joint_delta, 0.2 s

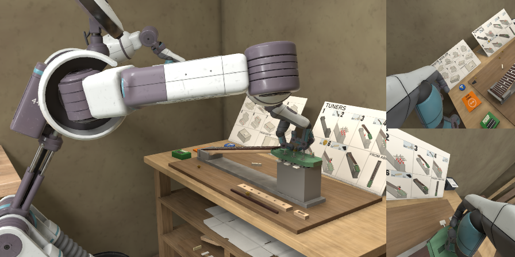R joints 129 40 -108 110 60 -90 113, 754 -162 168, 0 2 -100, 76 -65 -1, 0, tips 24 44 133, 27 72 136, 9 55 80. L joints 115 97 -67 121 85 -73 26, 562 517 352, 1 0 -100, -100 0 -1, 42, tips 22 -16 147, 21 -101 148, 9 -55 93. Torso joints 424. Base. Camera -19 -1274 566, 33 92 -23, 94 -35 -4

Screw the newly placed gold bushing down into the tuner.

R491466506470534424590501t500501500i500499500m500500500 L499501499502499501501500t499499500i500500500m500500499 T501 B500500500
